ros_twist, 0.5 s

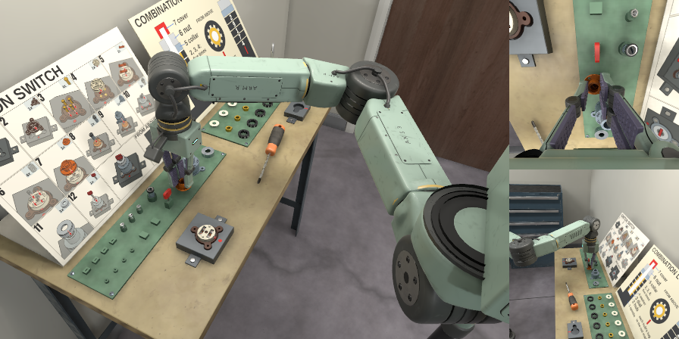R 724 -115 867, 0 0 -100, 100 -1 0, 17. Base. Camera 359 332 1457, 28 -65 -71, -90 -43 4

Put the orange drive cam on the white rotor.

twist: {linear: {x: -0.141, y: 0.114, z: 0.057}, angular: {x: 0.01, y: 0.00, z: -0.81}}
gripper: {position: 0.000}
cmd_vel: {linear: {x: 0.000, y: 0.000}, angular: {z: 0.000}}
